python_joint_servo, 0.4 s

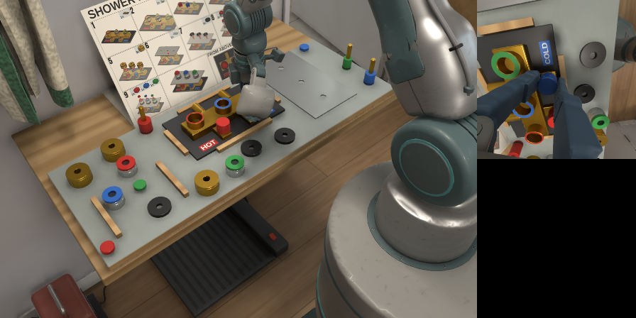R joints 1 36 117 -1 27 -66, 506 -8 67, -2 -1 -100, -92 40 1, 30. Torso joints 185. Camera -152 469 773, 57 -38 -73, -58 -81 -4
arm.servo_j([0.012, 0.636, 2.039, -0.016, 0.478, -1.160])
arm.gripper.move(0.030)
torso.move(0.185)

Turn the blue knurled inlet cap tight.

arm.servo_j([-0.003, 0.649, 2.011, -0.004, 0.480, -0.167])
arm.gripper.move(0.020)
